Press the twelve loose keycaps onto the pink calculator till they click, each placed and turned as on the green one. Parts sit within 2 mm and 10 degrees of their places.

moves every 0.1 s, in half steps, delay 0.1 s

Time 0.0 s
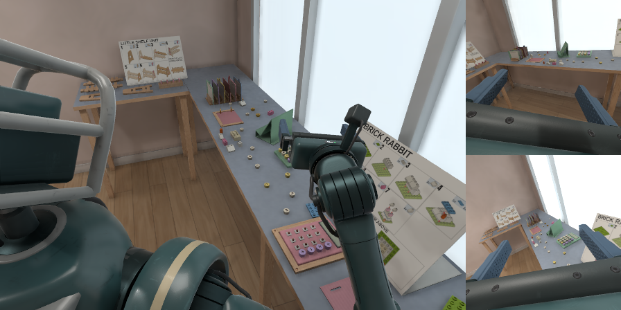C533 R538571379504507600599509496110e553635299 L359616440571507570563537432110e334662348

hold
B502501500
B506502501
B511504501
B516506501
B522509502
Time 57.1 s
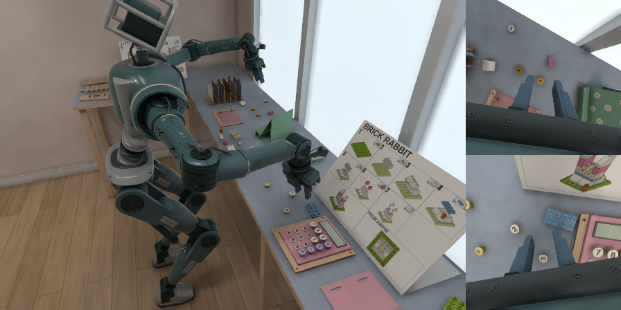C533 R551664446522597513549500413031e483602390 L534638627530592524560501420031e446599634

R479502613498556498500e568506543 L530576593506474494500
R479502613500554496500e574510555 L530576591506474494500
R479504611500552496500e577516565 L530578589506476494500
R480510601500546496500e573520573 L526580579504478494500
R482518587502538494500e561520573 L523580563504482494500
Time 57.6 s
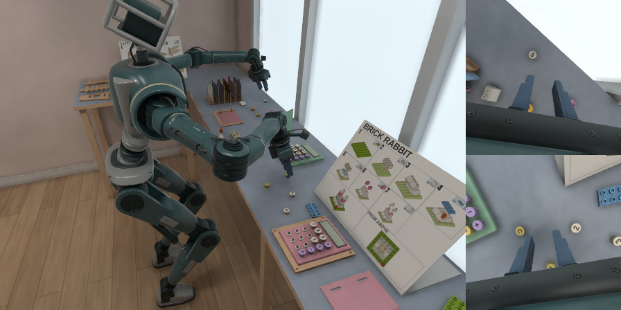C533 R544665476529596499503498400031e503605407 L541659652527590535577502436031e451607631

R486524557502526496500 L514564537504488494500
R495526524500514498500 L507544514502494496500
R498518506500506500500 L502520502
L502506498
hold
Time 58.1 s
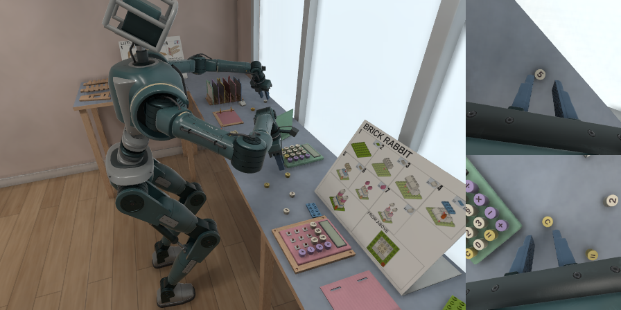C533 R542670484530595495489498401031e508608414 L542670657528588538580501440031e453611628

hold
hold
hold
L502498498
hold
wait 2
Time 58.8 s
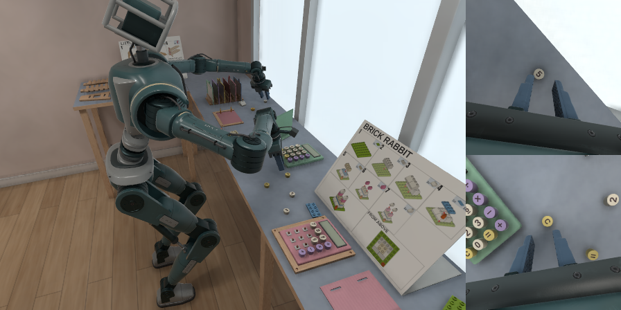C533 R542670484530595495489498401031e508608414 L543669657528588538580501440031e454611628

R506502494502500500500 L496502502
R511504487 L494504506
R517510485 L496510510
R521516487502500498500 L501514514
R522522491 L507520518
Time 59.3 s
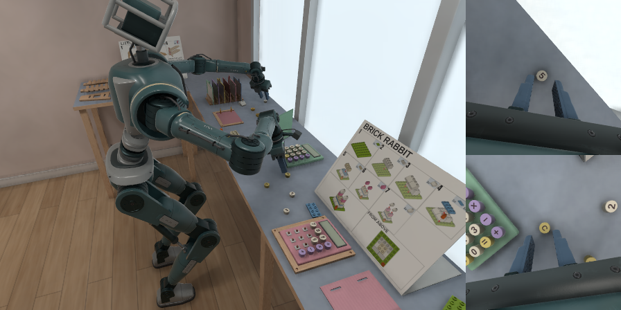C533 R546672481531595497489500401031e506609412 L542671659528588538580501440031e453612628

R520524493 L511522518
R514520497 L509520512
R506514500 L504512506
R502506500 L502506504
hold
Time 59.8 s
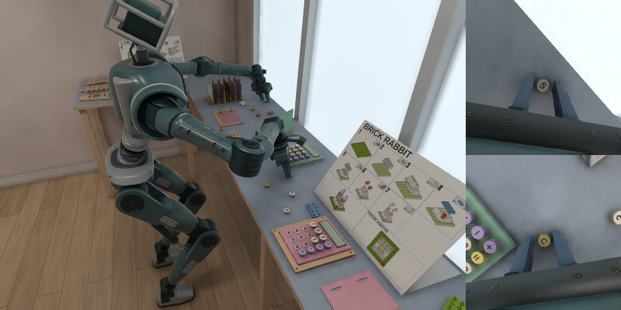C533 R549677481531595497489500401031e506610413 L544675662528588538580501440031e457614625

L500500500
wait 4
L498500502
hold
hold
hold
R500500500500500500482 L500500500500500500482
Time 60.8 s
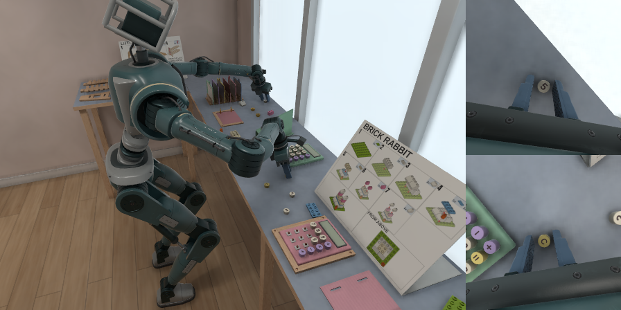C533 R549677481531595497489500401031e506610413 L544675663528588538580501440031e456614626

hold
hold
hold
hold
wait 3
R500484500 L500478498
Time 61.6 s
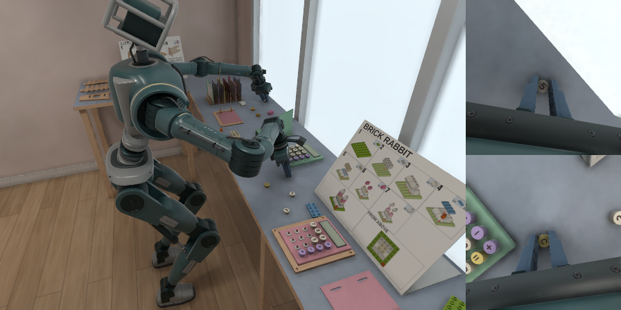C533 R549677481531595497489500401018e506610413 L544675663528588538580501440019e456614626

R500466502500496502500 L498456492498500500500
R494442510500488502500 L485434467494504500500
R487426523500478502500 L469424437490508500500
R474422545500470500500 L456428416490508500500
R463432566502464500500e519476523 L450442402488508501500
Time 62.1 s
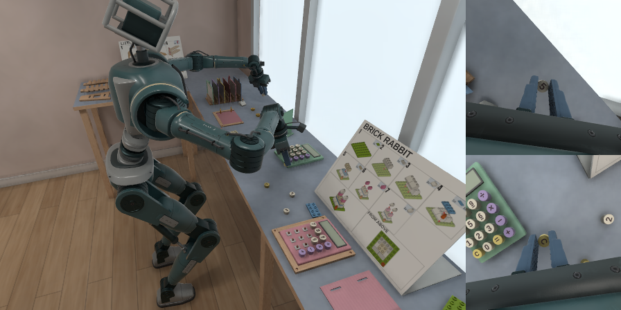C533 R546661486530595502505500400018e507605413 L538659650530590532577497437019e447607633

R456452582502460500500e528480535 L445454394486510503500e459478524
R452468588500460500500e532486551 L445458392486510503500
R448482592500462498500 L445460390486510501500
R448490592502464498500 L445460390486510501500
R454492584502468498500 L447460394488508501500
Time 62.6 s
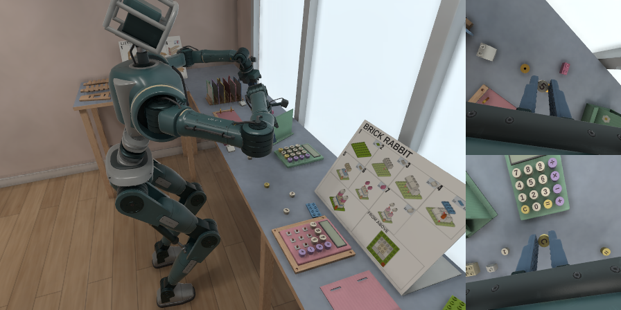C533 R532652510528595514541501409018e516602427 L524647620532593518571488431019e437603638

R459496572502474498500 L452464404490508502500e496484502
R472498551502482498500 L463474430492506502500e500486500
R483500531502490500500 L478484455e502492500
R493500514502496500500 L489494478
L498498492498500500500
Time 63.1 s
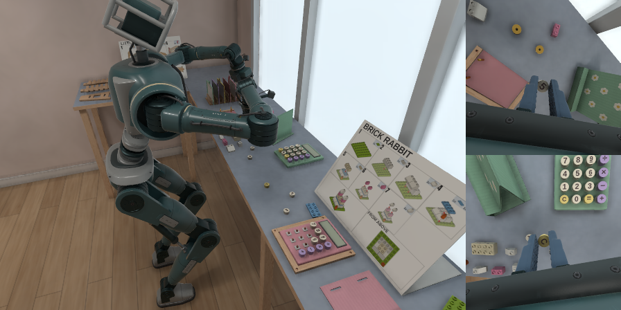C533 R525651522527594519554501416018e519602437 L516641603532594511569485429019e437601639

hold
hold
hold
B500499500
B499497501
B499494501
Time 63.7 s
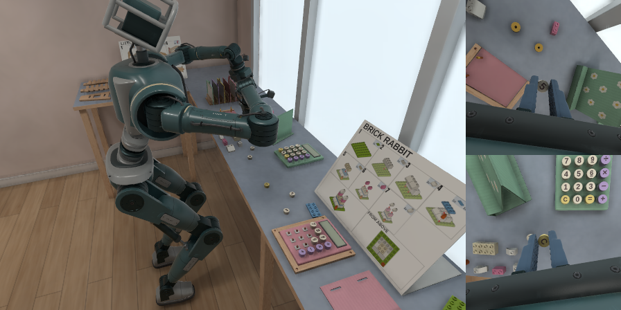C533 R525651522527594519554501416018e519602436 L516641603532594511569484429019e437601638

B499492501
B499490502
B498489503
B498487503
B497485504
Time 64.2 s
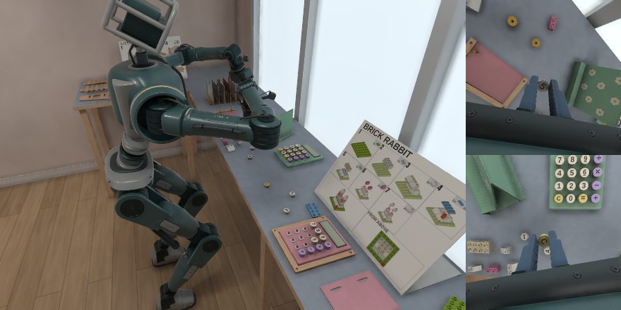C533 R526651516527594520555501417018e520602431 L516641597532594511570484430019e436601633

B497482504
B497480504
B497479505
B496477505
B496475506
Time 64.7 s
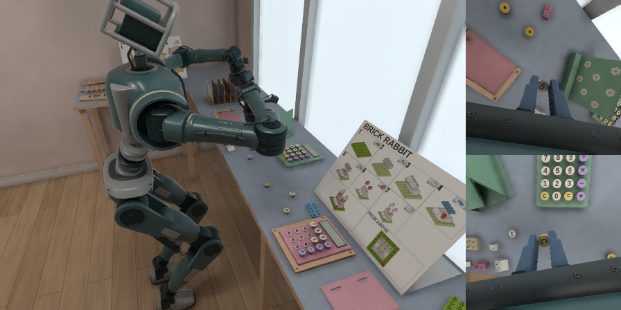C533 R527651508527594520556501417018e523602422 L516641588532594512571484431019e436601622

B496473506
B495472506
B495471506
R498500500 B495469507
B495468508
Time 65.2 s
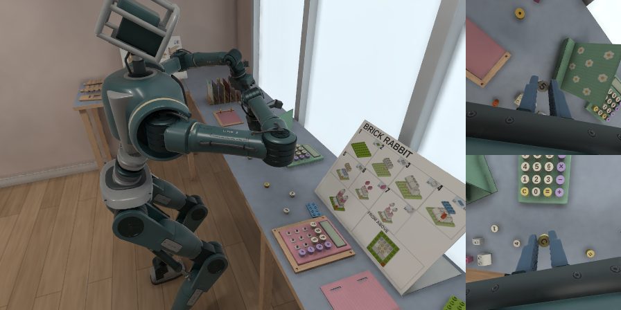C533 R530651493526594521559501419018e528602409 L516641573532594513573484433019e436601606

B495467508
R500500500 B494465508
B494464508
B494464508
B494463508
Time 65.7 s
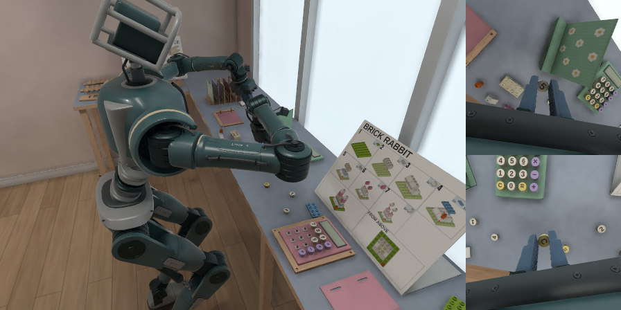C533 R533651479526594522561502421018e534602393 L517641558531594513575484435019e435601587

B494462508
B494461509
B494461509
B494461509
B494460509
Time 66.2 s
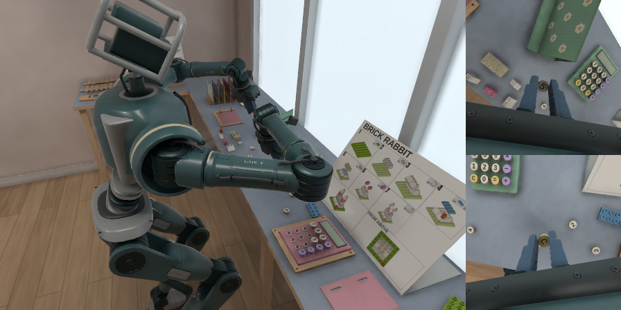C533 R538651459525594522564501423018e541602376 L519641539531594515577484438019e436601566

B494460509
B494461509
B493461509
B493460509
B494461509
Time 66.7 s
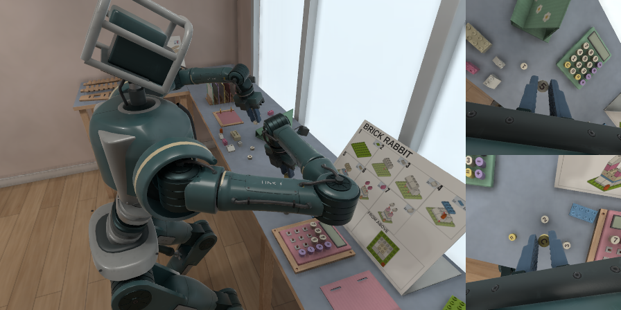C533 R543651441524594523567502425018e549602358 L521641520530594516579484441019e438601545

B494462509
B494462508
B494462508
B494464508
B494465508
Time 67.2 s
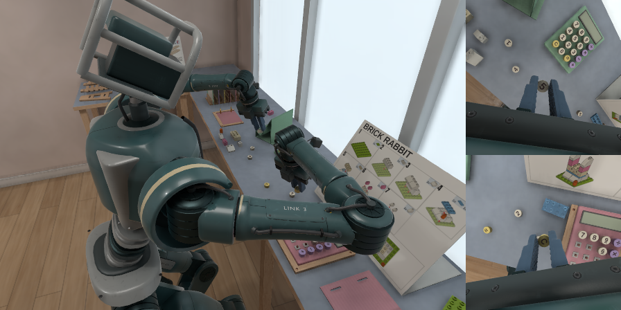C533 R548651426523594524569502427018e558602341 L524641504530594517581484443019e440601525

B495465508
B495466508
B495468507
B495470507
B495471507
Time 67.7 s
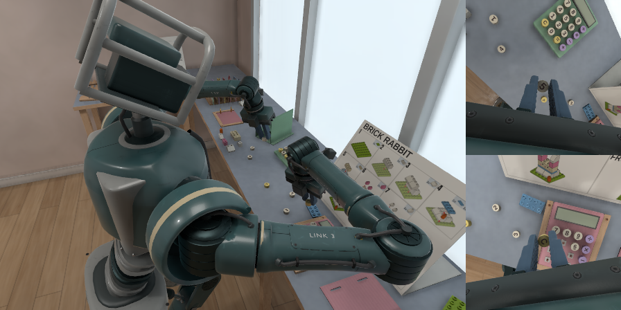C533 R553651412523594525571502429018e565602327 L527641489529594517582484446019e442601507

B495472507
B496473506
B496475505
B496477505
B497479505
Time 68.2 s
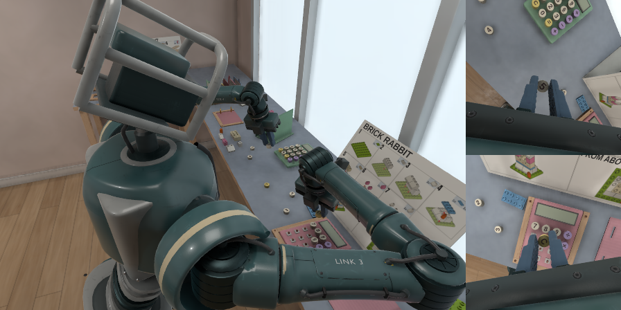C533 R558651400522594525573502431018e572602316 L530641476529594518584484448019e444601493

B497480505
B497482504
B497484503
B498487503
B498489503
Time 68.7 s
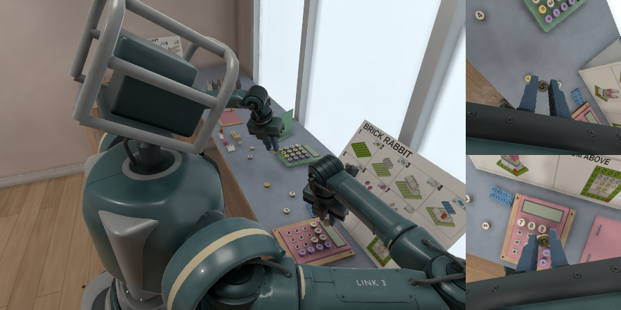C533 R560651393522594526573502432018e576602309 L532641469529594519584484449019e446601484

B499490502
B499492501
B499495501
B499497501
hold
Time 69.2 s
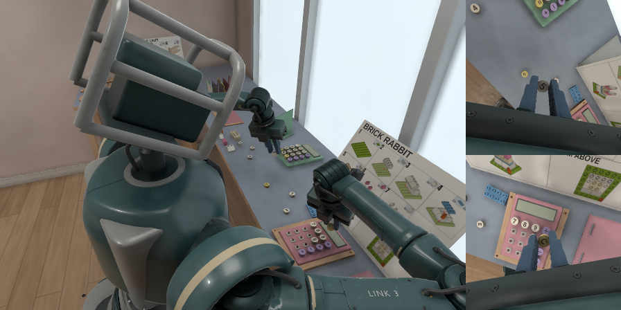C533 R562651390522594526574502433018e578602306 L532641466529594519585484449019e447601480

hold
hold
R498500502
R490504506500494500500
R477508513498486500500
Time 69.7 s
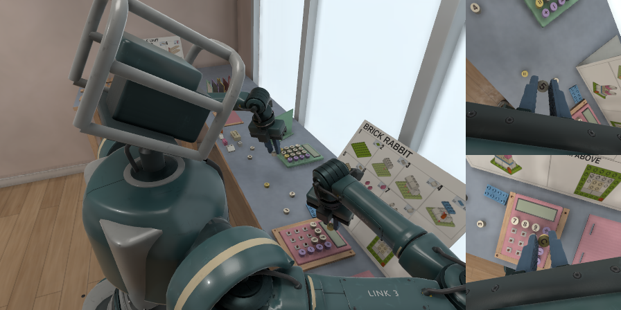C533 R560652391521594526576501435018e578602307 L532641466529594519585484449019e447601480

R457514526496472500500
R442518537496460502500
R428526547496448502500
R422534549498438500500
R432542543500444500500
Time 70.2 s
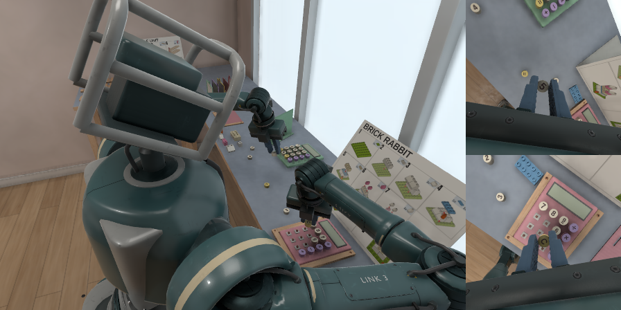C533 R544658401509595529595500470018e576606320 L532641466529594519585484449019e447601480

R449544532502456500500
R473538517502472500500
R490528506502486502500
R498514500
R500504500500500500500
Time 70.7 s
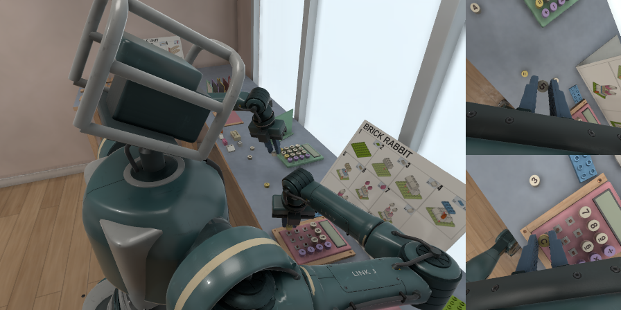C533 R536667405501595532600501494018e575611324 L532641466529594519585484449019e447601480

hold
hold
R502508500
R502516500
R502518500
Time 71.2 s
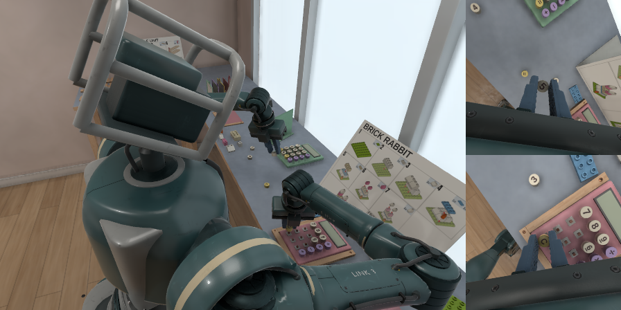C533 R536669405501595531600501494018e575612324 L532641466529594519585484449019e447601480

R502512500
R500506500
R500504500500502500510
R500502500500500500506
hold
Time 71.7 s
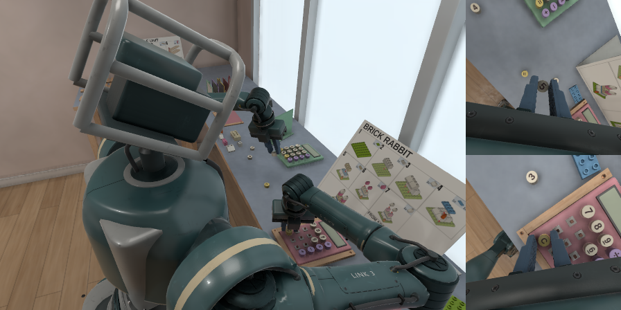C533 R537671405501595531600501493028e574613324 L532641466529594519585484449019e447601480

hold
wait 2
R500496500
R500492502
R498494504
R498496506e500490508
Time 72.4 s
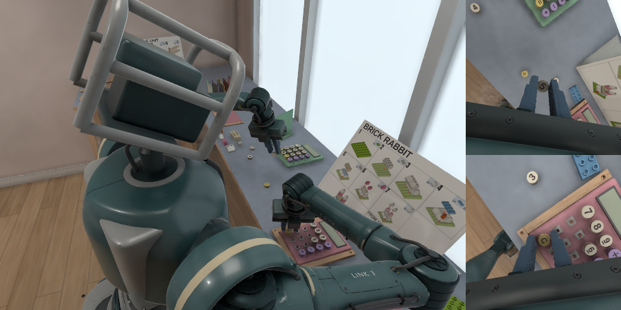C533 R536669406501595531600501494024e574613324 L532641466529594519585484449019e447601480

hold
hold
hold
R500500500500500500476
hold
hold
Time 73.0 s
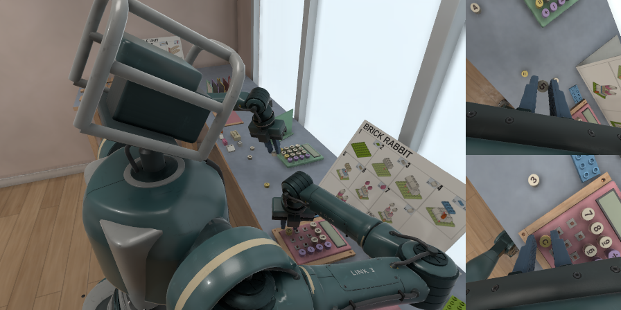C533 R536669406501595531600501494015e574611325 L532641466529594519585484449019e447601480

hold
hold
hold
R500504500
R500512500
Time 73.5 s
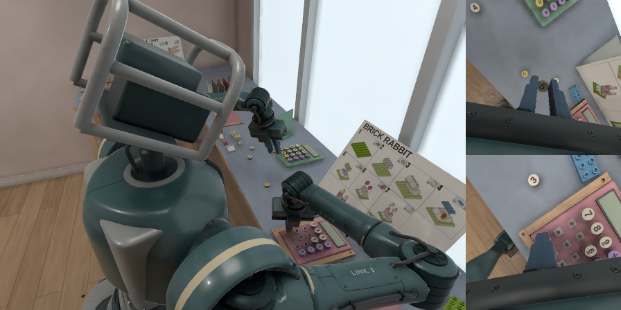C533 R536669406502595531600501494000e574611325 L532641466529594519585484449019e447601480

R500516498
R500516498
R500522496
R502526494
R502526494
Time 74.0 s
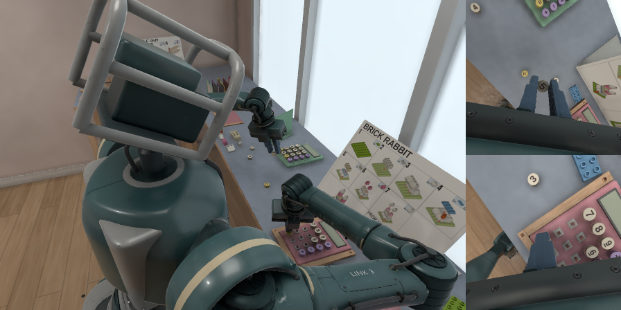C533 R536671406502594533600500494000e574612324 L532641466529594519585484449019e447601480

hold
hold
R502494498
R506458498494502500500
R524416499498502496500
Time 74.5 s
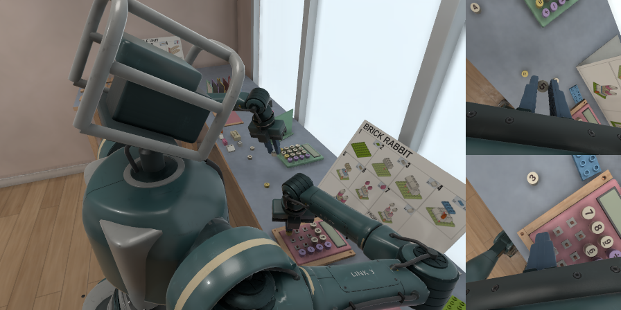C533 R537667406502595531600501493000e575610324 L532641466528594519585484449019e447601480

R542396492498502492531 L500498496
R558392489496504490500 L505504482502500500500
R563392487496504490500 L512512461504502500500
R565392485496504490500 L521522433506504502500
R567394485495504488500 L528528409508504502500
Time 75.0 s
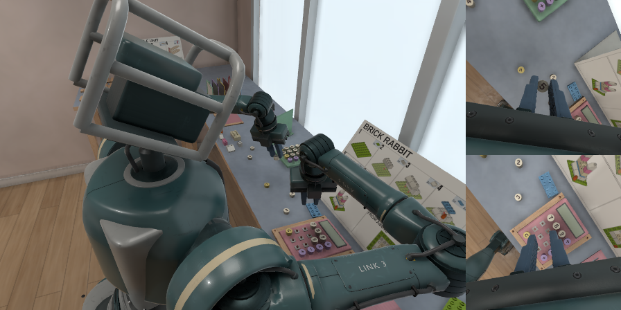C533 R552638403511595528599491490030e577594320 L535643458529594521584486448019e453602479

R567396487497504488500 L531530395510504502500
R565396487498504490500e493440484 L531530393512504501500
R563398485496504490500 L531532391512506501500
R558408487498504490500 L531532391512506501500
R544434492498502494500 L533532390512504501500
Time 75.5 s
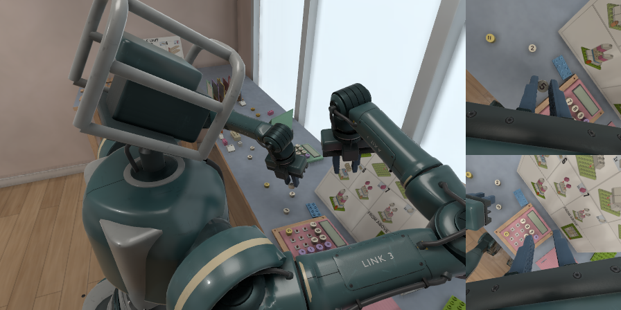C533 R570609400521595524597481487031e575579316 L545652428528591530582494442019e480606468

R528458495 L533534392510504502500e595510420
R512480497500502498500 L530544401510504502500
L524550415508504502500
L514546447504504502500
L505536478502502500500
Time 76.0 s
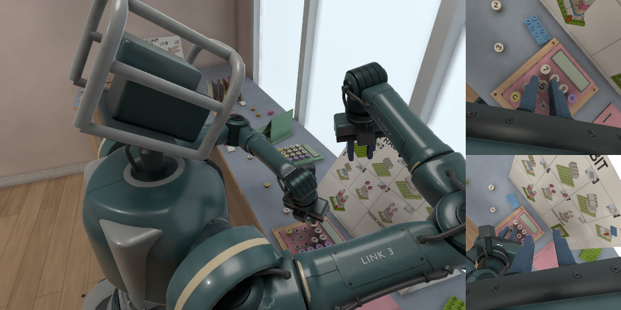C533 R574604399523594524597480486031e574576316 L553665404528588538580501439019e500611449

L502522496
hold
L500500500
hold
L500500500
L500510502500502500500
L502520502500504500500
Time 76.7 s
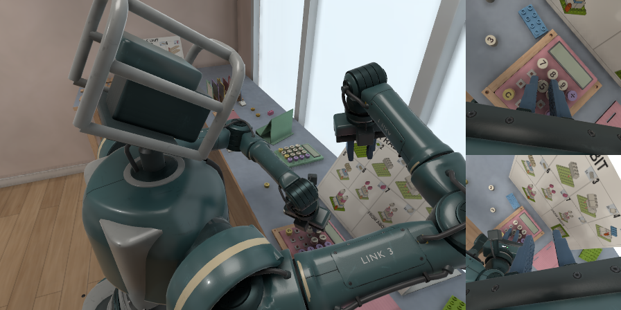C533 R574604399523594524597480486031e574576316 L553667404528588537579500439019e500613448

L502518502500504500500
L502512500
L500510500
L500506500500500500510
L500502500500500500506
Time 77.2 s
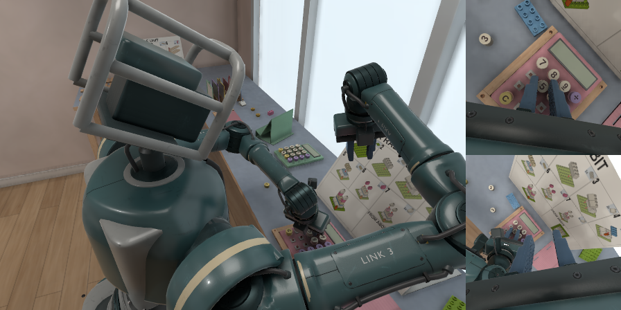C533 R574604399523594524597480486031e574576316 L553671404529588537578500437019e500615448

hold
hold
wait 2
L500494500
L500490500
L500490502
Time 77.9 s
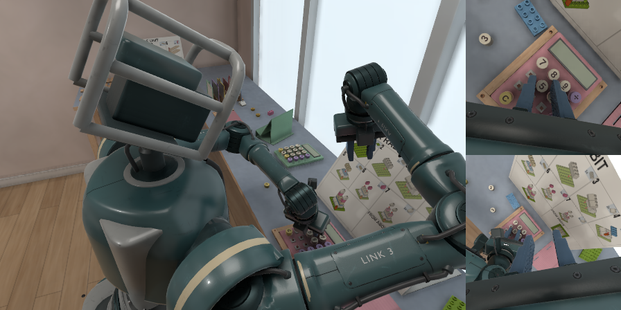C533 R574604399523594524597480486031e574576316 L553669404529588537578501437025e500614448

L500494504
hold
hold
L502500500500500500476
hold
hold
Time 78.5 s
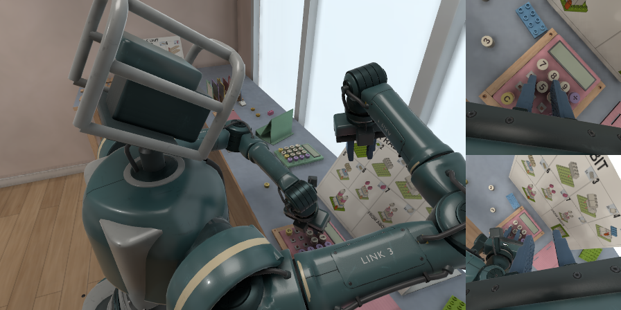C533 R574604399523594524597480486031e574576316 L553669405529588537578501437015e500614449

hold
hold
hold
hold
L500508500
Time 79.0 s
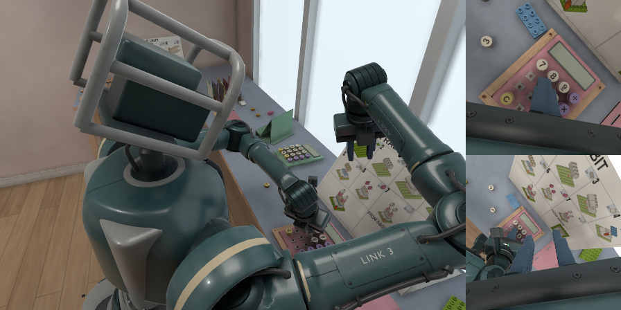C533 R574604399523594524597480486031e574576316 L553669405529588537578501437000e500614449

L498514500
L498518500
L496520500
L496526502
L494528502
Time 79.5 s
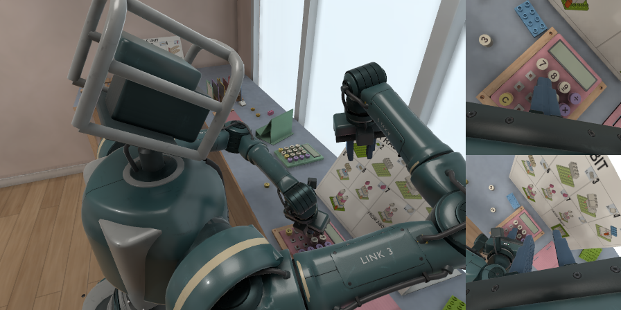C533 R574604399523594524597480486031e574576316 L553670405530588537578500437000e500615449

hold
L494530502
hold
hold
R500510508 L496496506
R495522518500498502500 L493466516498500506500
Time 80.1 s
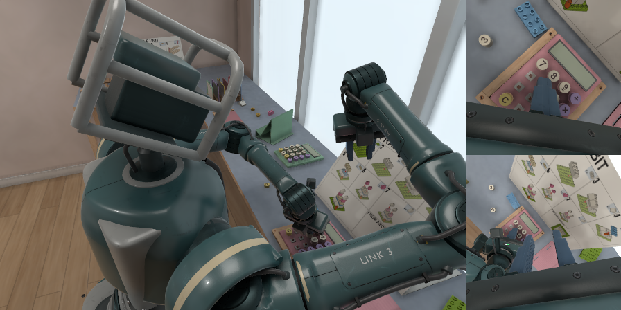C533 R574605400523594524597480486031e574576317 L553670405530588537578500437000e499614449

R483538531502498502500 L482456555498498502500
R474550541504500504500 L468470590498496502531
R470562549504500506500 L461488612496496502500
R470570553504498506500 L459496616496496502500
R468570555504498506500 L457498616498496504500e405482570
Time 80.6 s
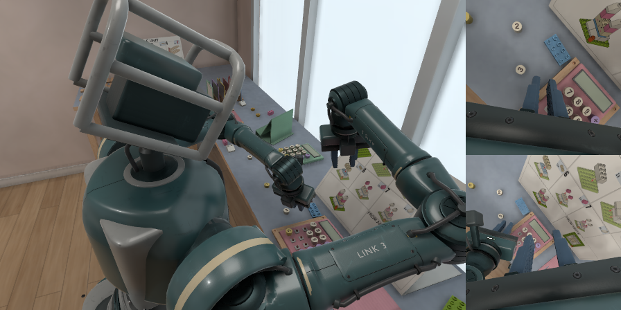C533 R567619411519595527598484487031e574583325 L544663429526590535580500440022e482610467

R468570555504498506500 L457500616498496504500e403478560
R468570555506498506500 L457502616496496502500
R468570555506498506500 L457502616496496502500
R468570555506498508500 L457500616496494504500
R468570555506498508500 L457500616496494504500
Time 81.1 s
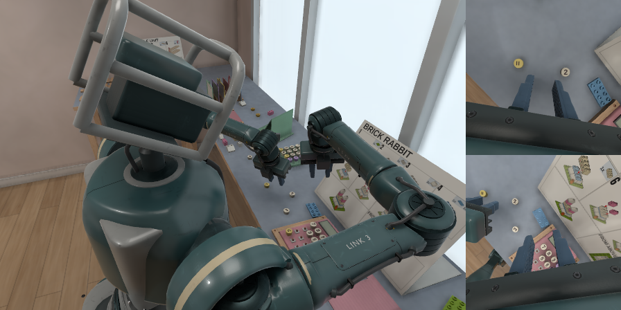C533 R557641428511594532599492488031e571594337 L530663464522592533583501444031e454606479

R470570553506498506500 L457500616498496502500
R468570553506498506500 L455500616498496502500e426486507
R470572551504498506500 L457500616498496504500e438486503
R472574549504500506500 L459502616498496502500e446490500
R478572539504500504500 L459510610496496502500
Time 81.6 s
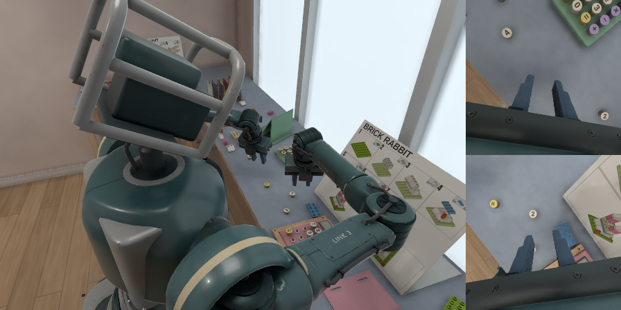C533 R548661442505593536599499489031e565605349 L517664495518594531585501447031e434603481

R483564527504498504500 L462516600498496502500
R493544514 L475522567
R498530504 L487528531500498500500
L494520508
R500504500
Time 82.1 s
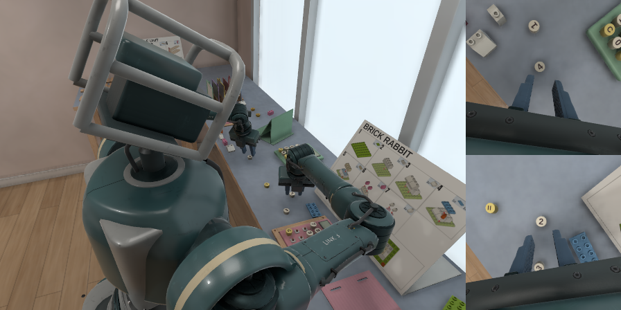C533 R546670445504593537599500490031e562612351 L511669508517594530586501448031e430604480

hold
hold
R501508516 L500504508
R503516532 L501508514
R504524534 L503514520
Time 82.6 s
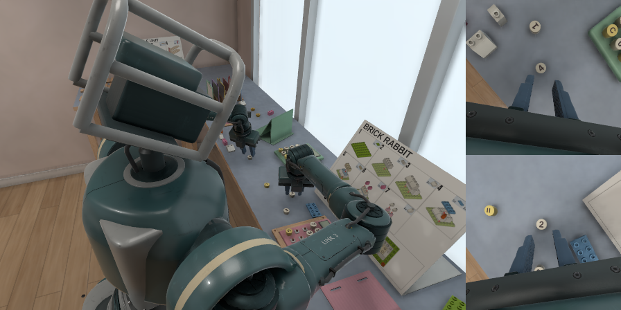C533 R546672448504593537599500490031e559613354 L511670509517594530586501448031e430604480

R503526528 L505518524498500498500
R503522520 L507524524
R500514510 L509526520
R502506502 L507520512
R500502500 L504512506
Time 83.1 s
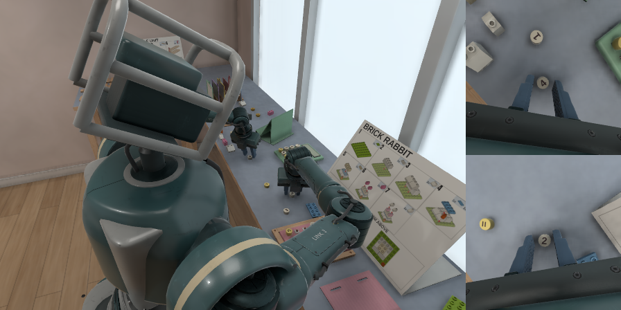C533 R547677453504593537599500490031e555615358 L513676515517594529586500448031e433606480

R500500500 L502506502
hold
hold
hold
R500500500500500500482 L500500502500500500482
hold
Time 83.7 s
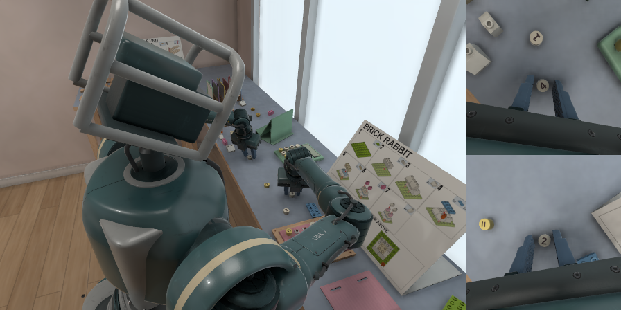C533 R547677453504593537599500490031e555615358 L513677515517594529586500448026e433607480

hold
hold
hold
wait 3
R500484500 L500480498500504500500
R500466496500504500500 L502458494502512502500
